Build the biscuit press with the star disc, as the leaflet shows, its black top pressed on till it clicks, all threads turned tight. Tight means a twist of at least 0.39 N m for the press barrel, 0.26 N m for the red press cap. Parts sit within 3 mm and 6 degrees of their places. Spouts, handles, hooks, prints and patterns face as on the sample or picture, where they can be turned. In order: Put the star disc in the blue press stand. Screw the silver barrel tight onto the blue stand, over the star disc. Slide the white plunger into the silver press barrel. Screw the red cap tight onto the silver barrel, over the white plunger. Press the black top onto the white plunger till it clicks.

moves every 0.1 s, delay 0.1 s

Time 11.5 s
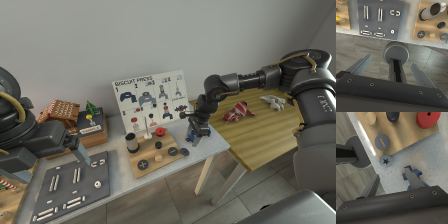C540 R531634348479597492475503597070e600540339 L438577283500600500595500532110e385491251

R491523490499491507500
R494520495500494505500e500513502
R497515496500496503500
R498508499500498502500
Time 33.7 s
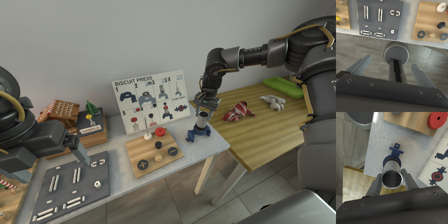C540 R548615371500600500417500556052e593522335 L438577283500600500595500532110e385491251

R500500500500532500500
R500500500500547500500
R500500500500554500500
R500500500500559500500
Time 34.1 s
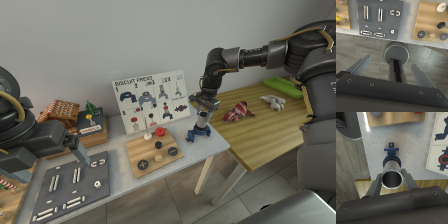C540 R548615371500600500452500588052e594524336 L438577283500600500595500532110e385491251

R500500500500559500500
R500500500500559500500
R500500500500559500500
R500500500500560500500e502505501
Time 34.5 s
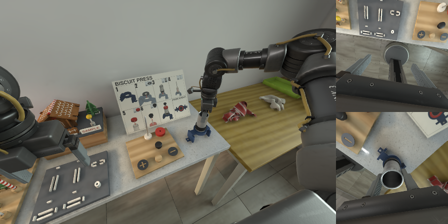C540 R548615371500600500532500595052e596528337 L438577283500600500595500532110e385491251

R500500500500559500500e499497500
R500500500500559500500
R500500500500559500500e501501500
R500500500500559500500e500499499
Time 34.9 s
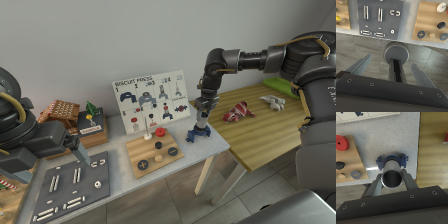C540 R548616371500600500591500541052e596529337 L439577283500600500595500532110e385491251

R500500500500560500500e499496499
R499500500500560500500
R499500500500559500500e502502500
R499500500500559500500e500498499
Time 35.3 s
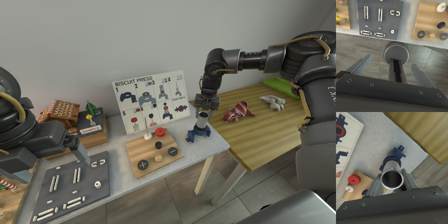C540 R548616371500600500587500451052e596529337 L438577283500600500595500532110e385491251

R499500500500559500500
R499500500500559500500e501503501
R499500500500560500500e501498499
R499500500500559500500
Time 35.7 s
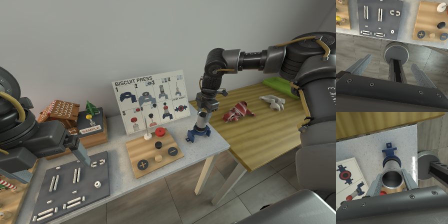C540 R548616371500600500534500406052e596529337 L438577283500600500595500532110e385491251

R499500500500560500500e500501500
R499500500500560500500e500499500
R499500500500559500500e500497499
R499500500500560500500
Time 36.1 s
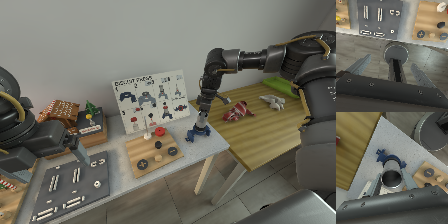C540 R548616371500600500454500411052e596529337 L438577283500600500595500532110e385491251

R499500500500560500500e501505501
R499500500500560500500e499499500
R499500500500556500511
R499500500500538500500e499498500
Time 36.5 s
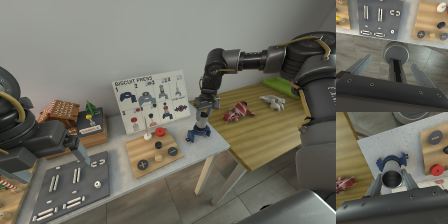C540 R548616371500600500404500473052e596529337 L438577283500600500595500532110e385491251

R499500500500515500500
R500500500500488500500
R501500500500469500500
R501499500500454500500
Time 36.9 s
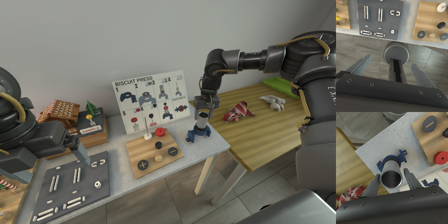C540 R548616371500600500401500484063e596529337 L439577283500600500595500532110e385491251

R500499500500446500500e497492498
R500500500500442500500
R500500499500440500500
R500500500500440500500e496491498
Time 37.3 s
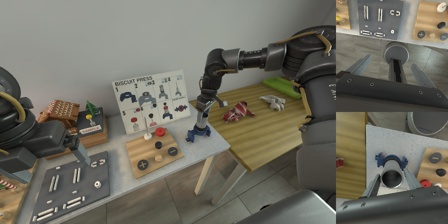C540 R548616371500600500438500421063e595526336 L438577283500600500595500532110e385491251

R500499500500440500500e497497500
R500500500500440500500
R500500499500440500500
R500500500501441500500e501501500
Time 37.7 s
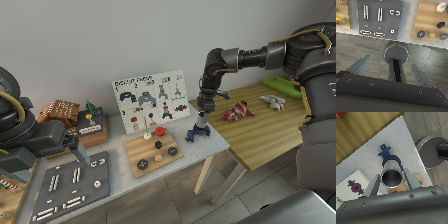C540 R548616371500600500517500402063e594525336 L438577283500600500595500532110e385491251

R500499500501441500500
R500500500500441500500
R500500500500440500500e500500500
R500500500500441500500
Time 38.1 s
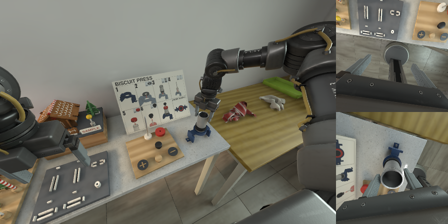C540 R548616371500600500584500446063e594524336 L438577283500600500595500532110e385491251

R500500500500440500500
R500500500500440500500e500500500
R500499499500440500500
R500500499500440500500
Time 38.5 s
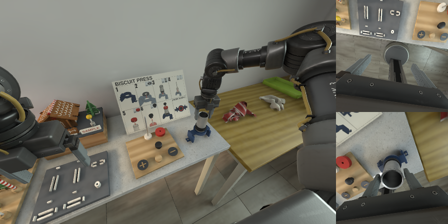C540 R548616371500600500597500526063e594524336 L438577283500600500595500532110e385491251

R500500500500441500500e501503501
R500500500500440500500
R500500500500441500500
R500500500500440500500e501501500
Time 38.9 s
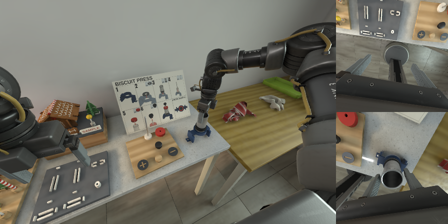C540 R548616371500600500547500588063e594525336 L438577283500600500595500532110e385491251

R500499500500440500500
R500500500500440500500
R500500500500440500500e501501500
R500500499500441500500
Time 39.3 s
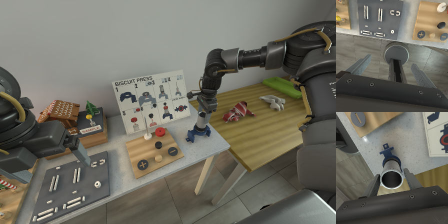C540 R548616371500600500466500594063e594524336 L438577283500600500595500532110e385491251

R501500500500444500483
R500500500500462500500
R500499500500483500500
hold
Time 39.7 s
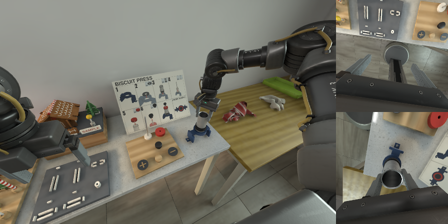C540 R548616371500600500416500554052e594524336 L438577283500600500595500532110e385491251

R499499500500499500500
hold
hold
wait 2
R499499500500516500500
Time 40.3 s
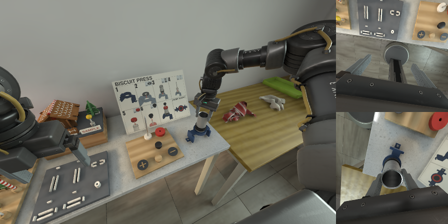C540 R548616371500600500416500554052e594524336 L438577283500600500595500532110e385491251

R499499500500533500500
R499499500500548500500
R499500500500555500500
R499500500500559500500
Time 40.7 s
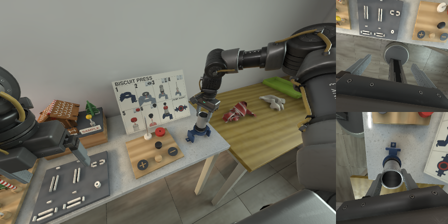C540 R548616371500600500441500581052e594525336 L438577283500600500595500532110e385491251

R499500500500560500500e503506501
R499500500500561500500
R499500500500561500500
R499500500500560500500e500500500
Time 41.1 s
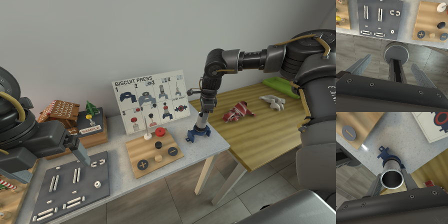C540 R548616371500600500529500596052e596529337 L438577283500600500595500532110e385491251

R499500500500560500500
R499500500500560500500e501500500
R499500500500560500500e500499500
R499500500500559500500e499497499
